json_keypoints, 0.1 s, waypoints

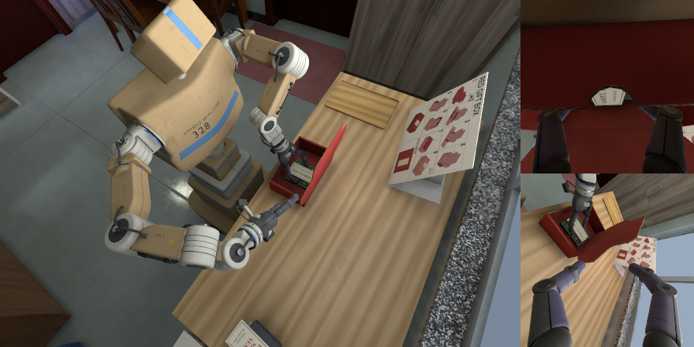R 513 -157 286, 8 87 -50, 48 40 78, 66, tips 0 -41 146, 0 41 147. L 450 75 34, 59 1 -81, -1 100 0, 66, tips 0 42 146, 0 -41 147. Base. Camera 646 -367 962, -32 33 -89, 83 55 -10
{"right": {"points": [502.9, -260.5, 345.4, 491.9, -173.9, 252.6, 533.2, -139.5, 319.3], "thumb": [0.0, -41.4, 146.2], "index": [0.0, 40.8, 146.6]}, "left": {"points": [379.6, 74.0, 131.4, 449.8, 118.0, 34.5, 450.8, 32.0, 34.4], "thumb": [0.0, 41.6, 145.9], "index": [0.0, -41.0, 146.7]}, "base": [0.0, 0.0, 0.000]}

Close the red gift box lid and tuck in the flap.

{"right": {"points": [502.5, -260.9, 344.9, 491.4, -174.4, 252.0, 532.3, -139.8, 318.8], "thumb": [0.0, -41.6, 146.2], "index": [0.0, 41.1, 146.6]}, "left": {"points": [380.4, 74.7, 131.9, 450.8, 117.4, 34.6, 451.0, 31.6, 35.0], "thumb": [0.0, 41.5, 145.9], "index": [0.0, -40.9, 146.7]}, "base": [0.2, 0.5, 0.000]}
